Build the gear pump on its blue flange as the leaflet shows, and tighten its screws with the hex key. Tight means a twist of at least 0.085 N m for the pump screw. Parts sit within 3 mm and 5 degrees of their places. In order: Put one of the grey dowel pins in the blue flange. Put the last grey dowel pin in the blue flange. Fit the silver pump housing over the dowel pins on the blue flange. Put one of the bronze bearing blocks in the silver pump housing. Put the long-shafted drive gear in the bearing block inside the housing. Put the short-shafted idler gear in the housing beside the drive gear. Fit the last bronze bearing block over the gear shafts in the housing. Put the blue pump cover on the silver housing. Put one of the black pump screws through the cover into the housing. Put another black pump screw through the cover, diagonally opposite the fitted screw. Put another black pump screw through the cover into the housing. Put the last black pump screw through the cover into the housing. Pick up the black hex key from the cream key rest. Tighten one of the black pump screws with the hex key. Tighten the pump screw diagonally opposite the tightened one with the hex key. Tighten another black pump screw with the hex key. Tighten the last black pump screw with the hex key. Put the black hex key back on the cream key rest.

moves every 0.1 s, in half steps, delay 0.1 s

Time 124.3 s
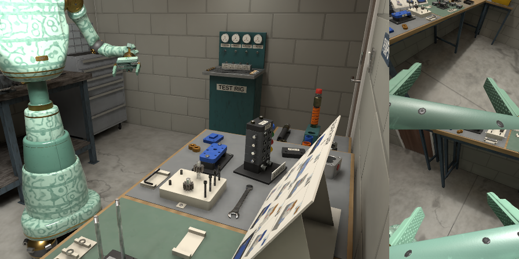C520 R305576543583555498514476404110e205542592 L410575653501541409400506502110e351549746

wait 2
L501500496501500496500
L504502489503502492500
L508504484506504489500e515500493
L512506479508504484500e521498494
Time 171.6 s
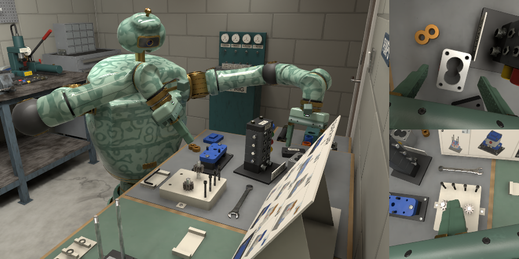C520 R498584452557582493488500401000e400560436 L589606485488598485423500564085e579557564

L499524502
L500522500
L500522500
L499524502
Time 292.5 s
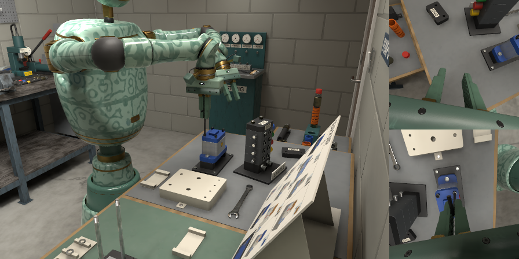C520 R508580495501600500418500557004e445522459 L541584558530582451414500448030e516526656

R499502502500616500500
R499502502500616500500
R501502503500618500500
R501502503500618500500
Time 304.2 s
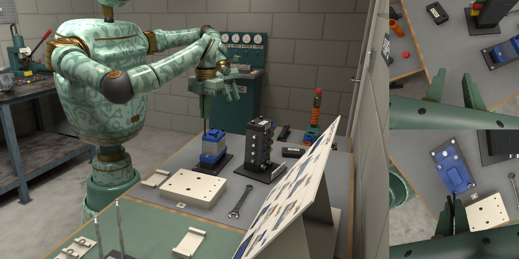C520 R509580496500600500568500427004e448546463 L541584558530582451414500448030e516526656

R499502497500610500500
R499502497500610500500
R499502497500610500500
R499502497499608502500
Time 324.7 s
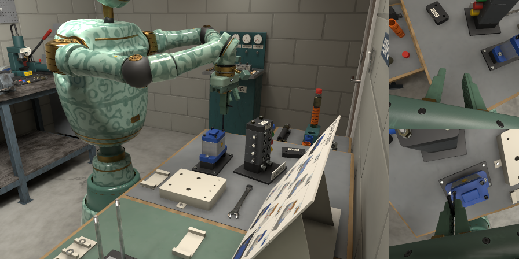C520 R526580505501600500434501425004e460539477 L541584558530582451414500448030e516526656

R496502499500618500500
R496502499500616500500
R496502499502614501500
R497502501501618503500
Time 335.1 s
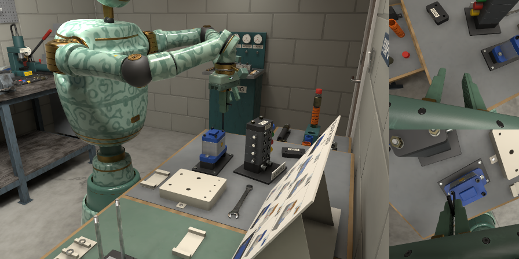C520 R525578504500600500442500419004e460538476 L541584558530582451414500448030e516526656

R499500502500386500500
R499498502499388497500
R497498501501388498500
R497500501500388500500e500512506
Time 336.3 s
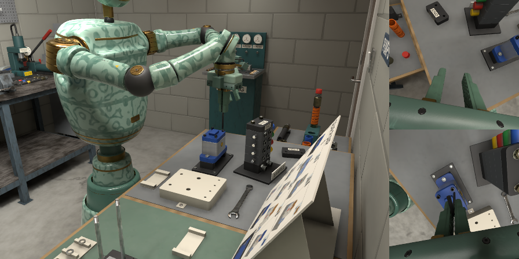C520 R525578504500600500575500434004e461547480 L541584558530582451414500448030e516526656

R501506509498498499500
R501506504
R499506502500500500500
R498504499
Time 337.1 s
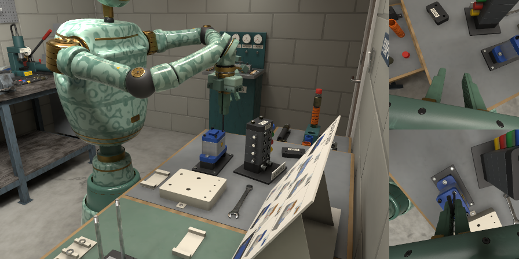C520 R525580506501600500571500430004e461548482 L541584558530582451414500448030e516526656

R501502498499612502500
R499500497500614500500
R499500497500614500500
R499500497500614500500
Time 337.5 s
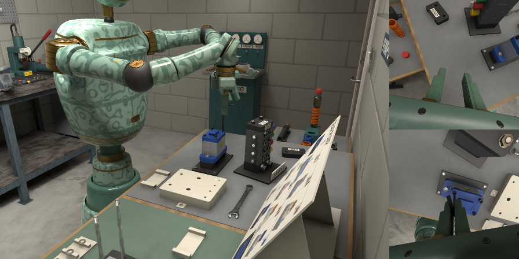C520 R526580506500600500496500400004e461543479 L541584558530582451414500448030e516526656

R499500497498612499500
R497500497498614499500
R497500497500614500500
R497500497499614502500
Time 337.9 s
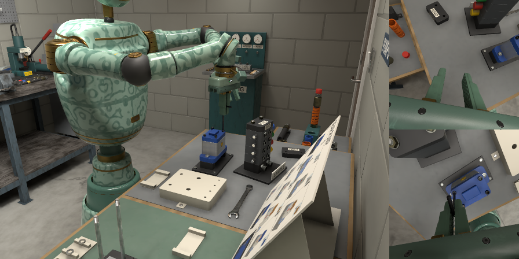C520 R525580505501600500422501438004e460537476 L541584558530582451414500448030e516526656

R498500499499614502500
R496500499500614500500
R496500499500614500500
R498500499500614500500
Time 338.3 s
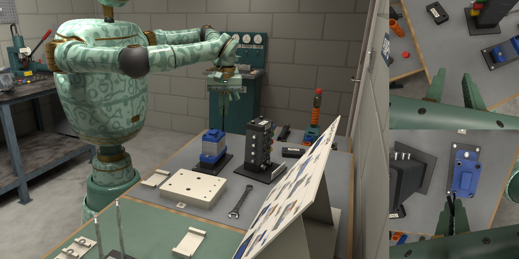C520 R525581505501600500402501519004e459532475 L541584558530582451414500448030e516526656

R497500501499614502500
R497500501497614501500
R497500501498614499500
R497500501500614500500
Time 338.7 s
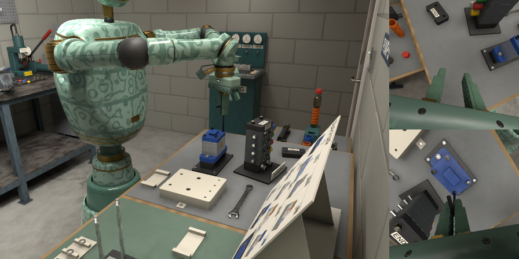C520 R525581505500600500451500587004e459526475 L541584558530582451414500448030e516526656

R499500502500612500500
R499500502500612500500
R499500502500598500500
R500500500500582500500
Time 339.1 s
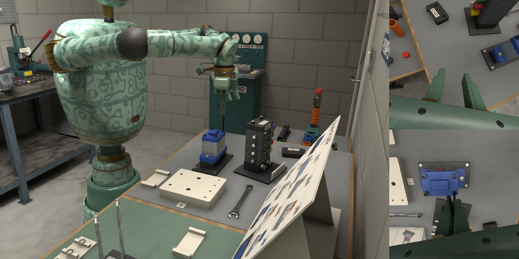C520 R524581506500600500532500595004e459520476 L541584558530582451414500448030e516526656

R500500500500564500500
R500500500500546500500
R500500500500526500500
hold
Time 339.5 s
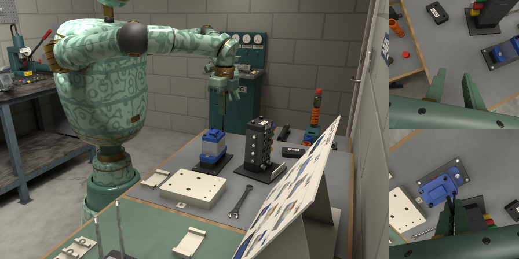C520 R525581506500600500568500573004e459517478 L541584558530582451414500448030e516526656

hold
R500496500498496499500
R500490500498488499500
R498482499500476500500
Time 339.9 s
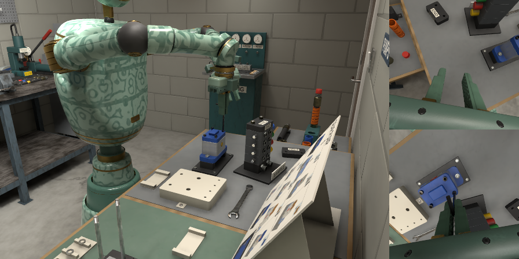C520 R525581506500600500567500574004e459516478 L541584558530582451414500448030e516526656

R499480497500462500500
R494488492500430500500
R492496487500400500500e492518480
R489500482500386500500e491520478
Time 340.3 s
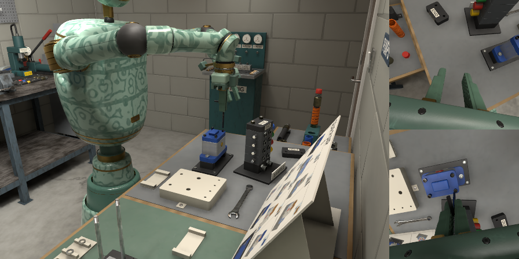C520 R524577505500600500532500595004e458517476 L541584558530582451414500448030e516526656

R489498482500382500500e493528478
R491498482500382500500
R491500482500382500500
R491500482498384499500
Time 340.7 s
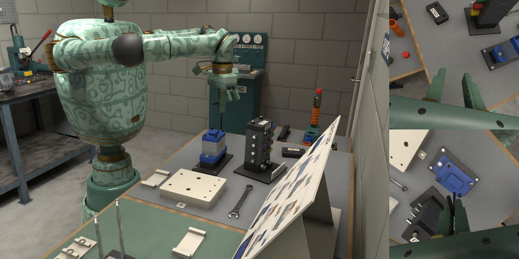C520 R522577501500600500446500584004e456523472 L541584558530582451414500448030e516526656

R491498482498382499500
R493498485500382500500
R493498485500382500500
R493500485498382499500
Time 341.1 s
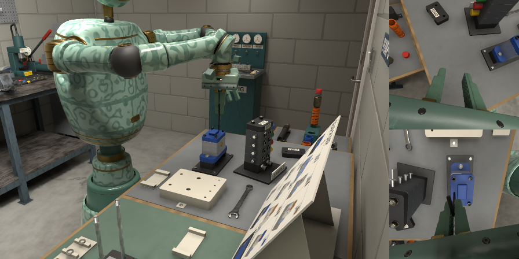C520 R520577497500600500400500500004e454532468 L541584558530582451414500448030e516526656

R493500485498382499500
R493498485500380500500
R493498485500384500500
R492500487500384500500
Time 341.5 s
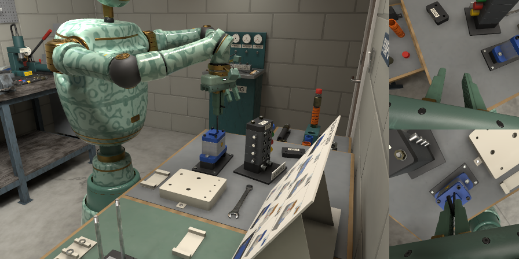C520 R519577493500600500429500429004e454537467 L541584558530582451414500448030e516526656

R492500487500382500500
R490498486500382500500
R489498488498390499500e495518496
R494498494498432499500e497506497
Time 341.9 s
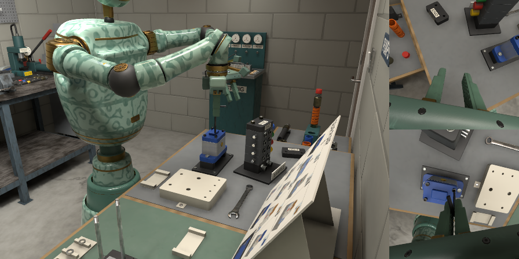C520 R517577490500600500519500402004e452544467 L541584558530582451414500448030e516526656

hold
hold
R499500502500500500500
hold
R499500502500494500500
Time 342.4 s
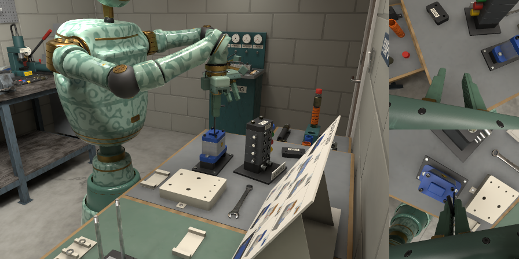C520 R517577490500600500530499405004e452544467 L541584558530582451414500448030e516526656

R504502506502464501500e504500506
R508506509502436501500
R506508506500452500500
R501508503
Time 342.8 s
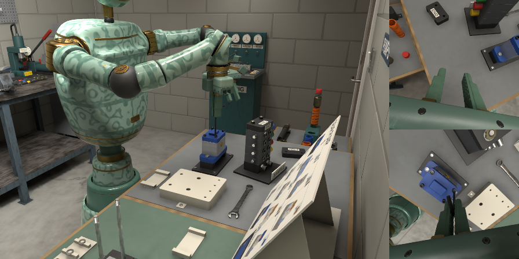C520 R518578491500600501553501415004e453545468 L541584558530582451414500448030e516526656

R497504501500498500500
R497504501
R500504500
R500504500500508500500
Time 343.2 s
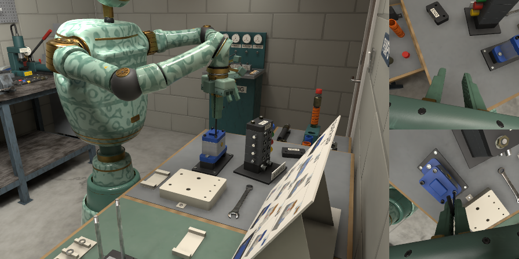C520 R518579491500600500559500419004e453547469 L541584558530582451414500448030e516526656

R500502500500548500500
R500500500500590500500
R499500497500610500500
R499500497500614500500
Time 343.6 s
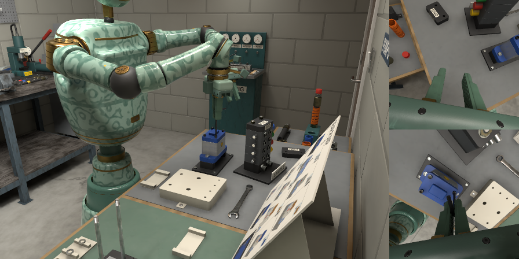C520 R519580491500600500528500404004e453544468 L541584558530582451414500448030e516526656

R499500497500612500500
R498500499499614502500
R498500499499614502500e498480495
R496500499500614500500
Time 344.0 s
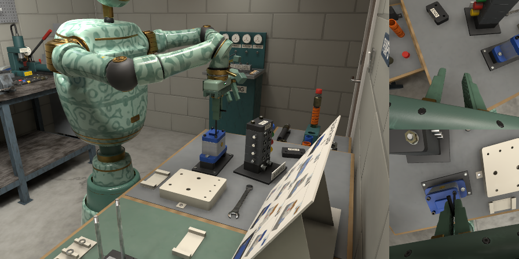C520 R518580491500600500445500417004e452538465 L541584558530582451414500448030e516526656

R496500499500614500500
R496500499500612500500
R497500501499614502500
R497500501499614502500
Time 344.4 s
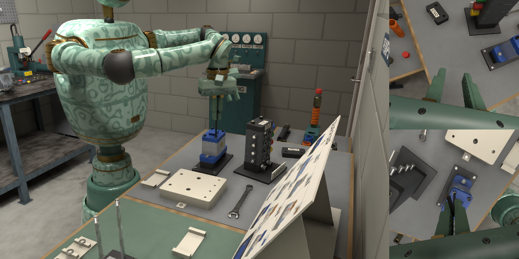C520 R518580490501600500400501498004e451531464 L541584558530582451414500448030e516526656

R497500501500612500500
R497500501500612500500
R497500501502614501500
R499500504500614500500
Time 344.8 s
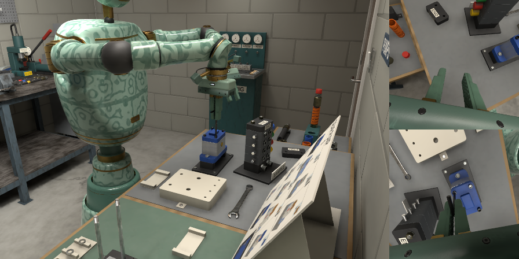C520 R517580490500600500434500575004e450525464 L541584558530582451414500448030e516526656

R499500504500614500500
R499500504500616500500
R499500502502612501500
R501500503502612501500
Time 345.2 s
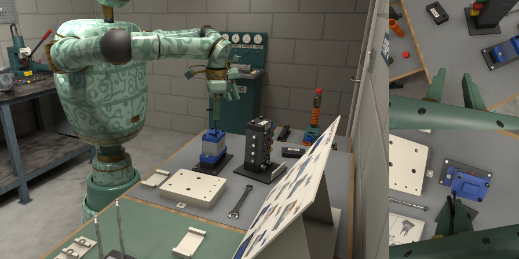C520 R517580491500600500504500600004e450520465 L541584558530582451414500448030e516526656

R501500503500614500500
R501500503498616499500
R501500503500614500500e501464517
R502498501500604500500
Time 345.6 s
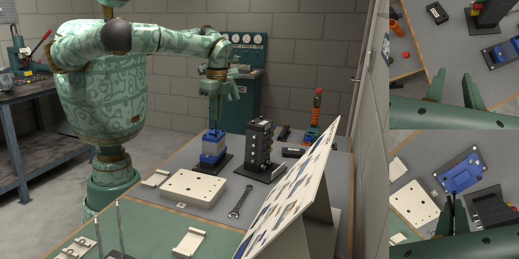C520 R517580491500600500578500562004e451513467 L541584558530582451414500448030e516526656

R502496501500560500500e502490507
R499490502501510498500
R497486501501480498500
R498486499501462498500
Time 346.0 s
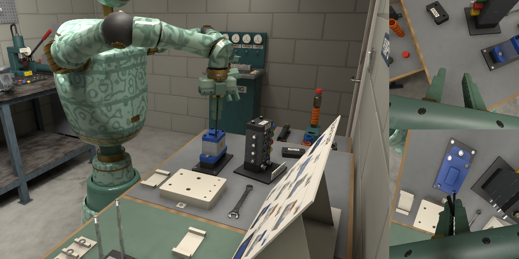C520 R518579491499600500598501521004e451510469 L541584558530582451414500448030e516526656

R498492499500432500500
R499496497500404500500
R497500497500390500500
R497500497498388499500
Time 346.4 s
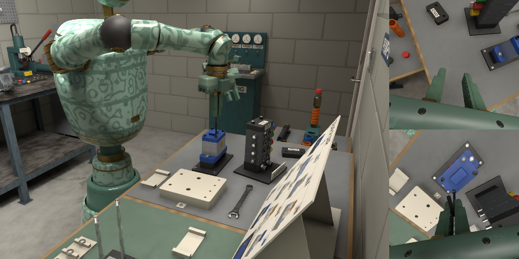C520 R518577491500600501569500572004e450515466 L541584558530582451414500448030e516526656

R497500497498388499500
R497498497500386500500
R497498497500388500500
R499500497500388500500
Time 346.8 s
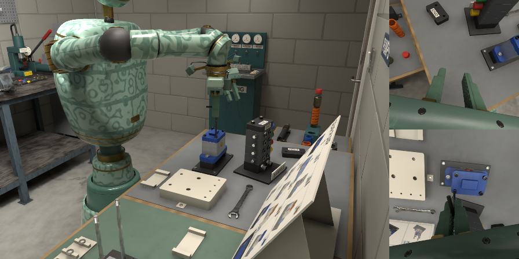C520 R517577491500600500501500600004e450520464 L541584558530582451414500448030e516526656

R499500497500386500500
R501500498500386500500
R501500498498388499500
R500500500500388500500
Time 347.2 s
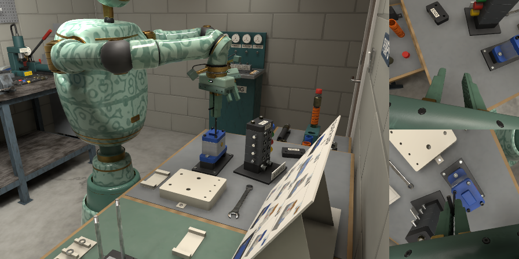C520 R517577490500600501425499566004e450527463 L541584558530582451414500448030e516526656

R500498500500388500500
R501498498501388498500
R501498498501388498500
R500500500500388500500
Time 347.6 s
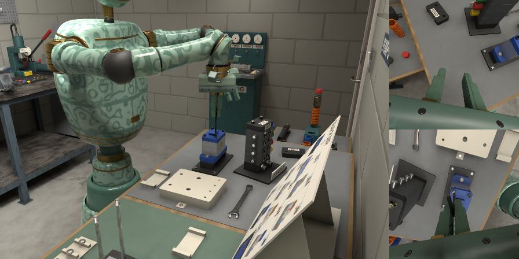C520 R518577489500600501401500487004e451534464 L541584558530582451414500448030e516526656

R499500502498388499500
R499498502501386498500
R499498502501388498500
R498500499500388500500
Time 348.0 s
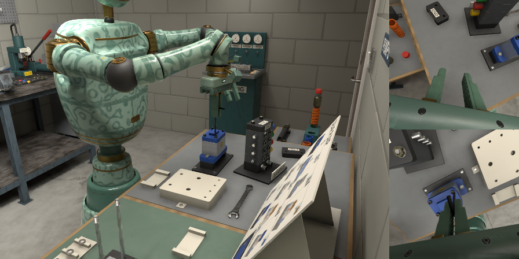C520 R518577489500600501454501411004e452541466 L541584558530582451414500448030e516526656

R497500501500388500500
R499498502500388500500e502514507
R499498502499388497500e500502500
R497498501501396498500
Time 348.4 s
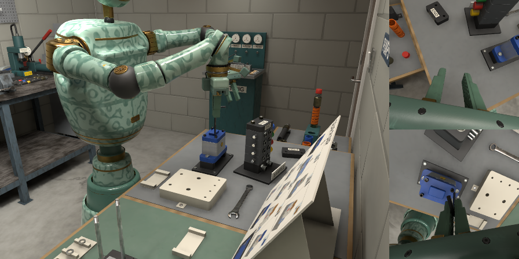C520 R518577490500600500527500404004e453545467 L541584558530582451414500448030e516526656

R496500501500434500500
hold
hold
R500498500500500500500
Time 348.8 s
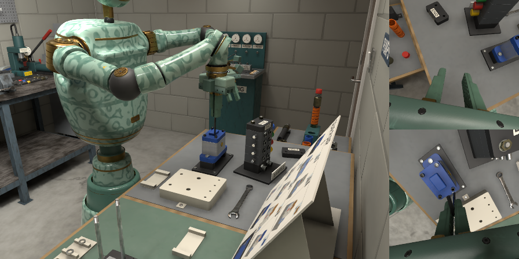C520 R517577490500600500569500428004e453546467 L541584558530582451414500448030e516526656

hold
hold
R502502507500496500500
R504506512500494500500
R504506508
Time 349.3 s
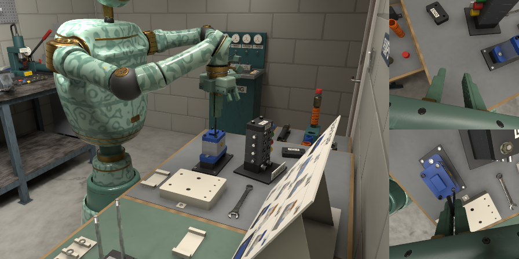C520 R518578491500600500571500430004e453546468 L541584558530582451414500448030e516526656

R501506503
R500506500
R497506501
R497504501
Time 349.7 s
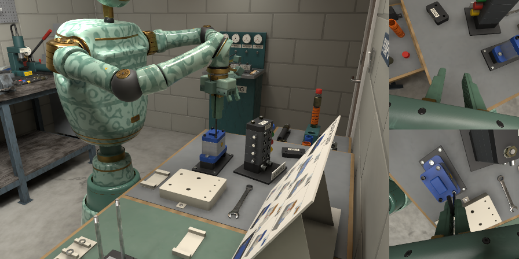C520 R518579491500600500571500430004e454547469 L541584558530582451414500448030e516526656

R500504500500508500500
R501502498500548500500
R501500498500592500500
R501500498500614500500
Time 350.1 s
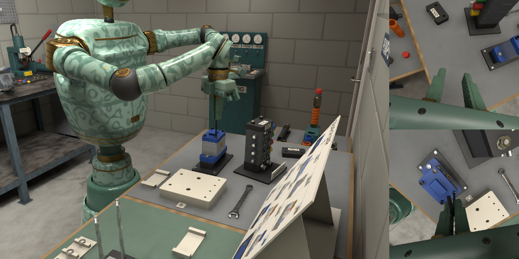C520 R518580491500600500542500409004e453545468 L541584558530582451414500448030e516526656

R499500497500616500500
R499500497498618499500
R499500497498616499500
R499500497500616500500
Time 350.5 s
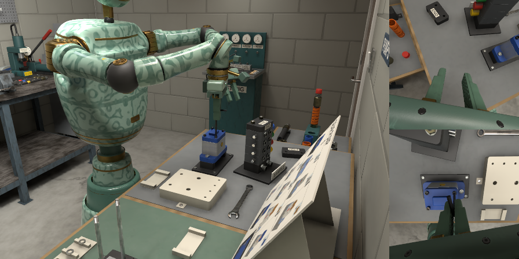C520 R518580491501600500456500410004e452538465 L541584558530582451414500448030e516526656

R499500497500616500500
R498500499499618502500
R496500499500618500500
R496500499500618500500
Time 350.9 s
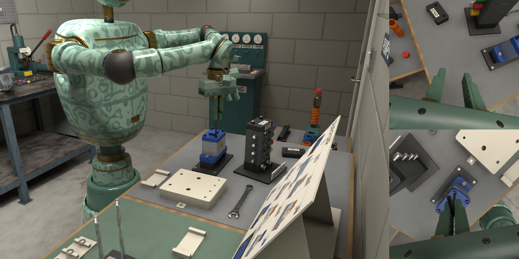C520 R518580490500600500403500477004e451532464 L541584558530582451414500448030e516526656

R496500499500616500500
R497500501499616502500
R497500501499618502500
R497500501500618500500
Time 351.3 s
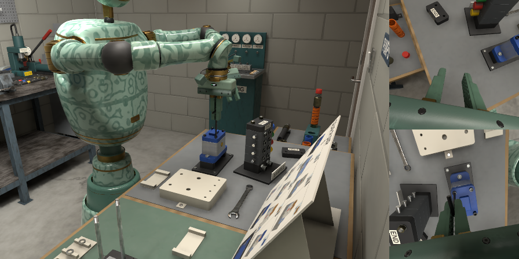C520 R518580490500600500421500561004e450525464 L541584558530582451414500448030e516526656

R497498501500618500500
R499498502500618500500
R499498504500616500500
R501498504500616500500
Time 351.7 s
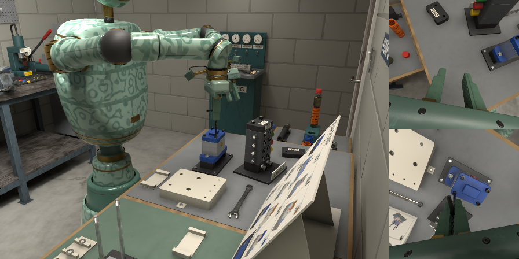C520 R517580491500600500498500600004e450519465 L541584558530582451414500448030e516526656

R501498503500616500500
R501498503500618500500
R501498503501618498500
R502498501501616498500
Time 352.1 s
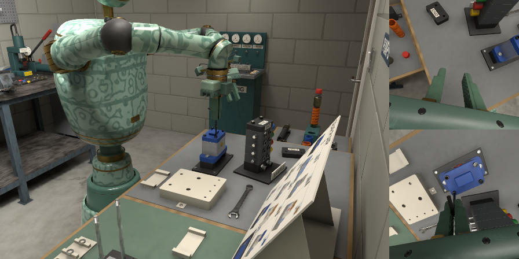C520 R517580491500600501577500564004e450512467 L541584558530582451414500448030e516526656

R502498501500608500500
R502494501498560499500e498488506
R500490500498512499500
R500488500501480498500
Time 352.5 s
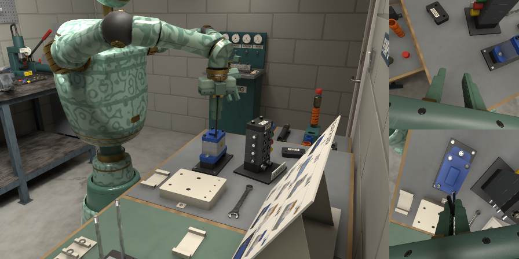C520 R518580491500600500598500521004e451509469 L541584558530582451414500448030e516526656

R498488499501462498500
R496492499500432500500
R496496499500402500500
R496500499500390500500
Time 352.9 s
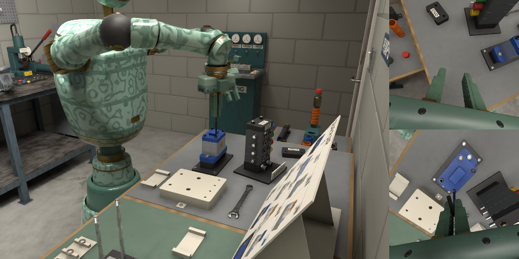C520 R518577491500600501582499557004e450511467 L541584558530582451414500448030e516526656

R497500497498388499500
R497498497498388499500
R497498497500388500500
R499500496500388500500
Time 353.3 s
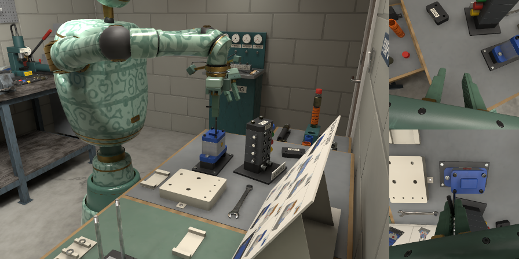C520 R517577491500600500510500599004e450518464 L541584558530582451414500448030e516526656

R499500496500388500500
R499500497498386499500
R498500499498388499500
R501500498500388500500
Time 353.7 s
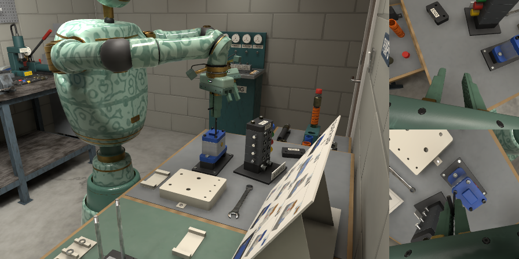C520 R517578490500600500432500573004e450525463 L541584558530582451414500448030e516526656

R501498498500386500500
R501498498498386499500
R500498500498386499500
R500500500500388500500
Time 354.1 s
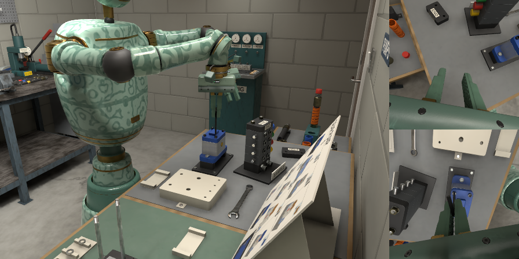C520 R517577489500600500400500496004e450532463 L541584558530582451414500448030e516526656

R500500500500390500500e504520506
R500500500500388500500
R499498502501386498500
R499500502501388498500
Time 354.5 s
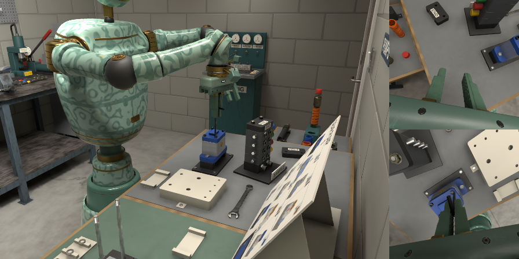C520 R518577489500600500437500422004e451537464 L541584558530582451414500448030e516526656

R499498502500388500500
R499498502500388500500
R499500502500388500500
R497500501498388499500e501512504
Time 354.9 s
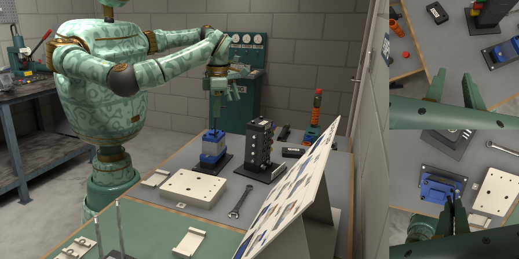C520 R518577489500600501517501402004e452543466 L541584558530582451414500448030e516526656

R497498501498396499500
R497498501500434500500
R497500501
hold
